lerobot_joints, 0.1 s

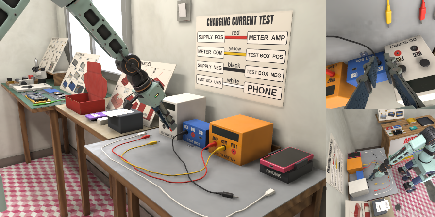R joints -25 36 -18 106 25 5 -9, 664 86 832, 58 -1 -81, 2 100 0, 17. Torso joints 257. Base. Camera 47 -700 1152, 58 77 -25, 80 -60 -1
{"j1.pos": -25.2, "j2.pos": 35.8, "j3.pos": -18.3, "j4.pos": 106.2, "j5.pos": 24.7, "j6.pos": 5.2, "j7.pos": -9.3, "grip.pos": 12, "t1.pos": 257.0, "forward.pos": 0.0, "left.pos": 0.0, "turn_left.pos": 0.0}

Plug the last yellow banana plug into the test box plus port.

{"j1.pos": -37.4, "j2.pos": 36.6, "j3.pos": -29.5, "j4.pos": 105.8, "j5.pos": 25.3, "j6.pos": 16.0, "j7.pos": -1.3, "grip.pos": 12, "t1.pos": 256.9, "forward.pos": 0.0, "left.pos": 0.0, "turn_left.pos": 0.0}
